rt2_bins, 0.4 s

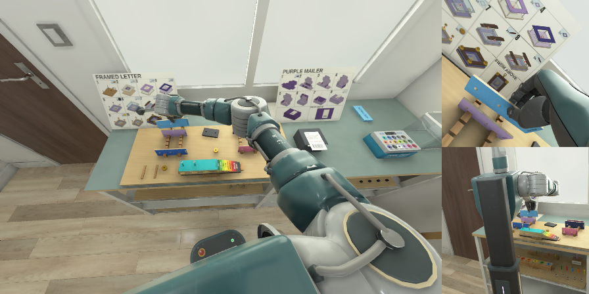R 718 41 908, 6 0 -100, 99 -11 6, 0, tips 15 40 124, 20 55 125, 4 54 125, -12 53 122, -27 51 109. Base. Head -18 56. Camera 123 -24 1466, 53 -17 -83, -31 -95 0

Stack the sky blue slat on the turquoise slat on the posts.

0 80 113 143 144 201 131 255 128 128 128 128 128 128 128 128 128 128 128 128 128 128 128 128 128 128 128 128
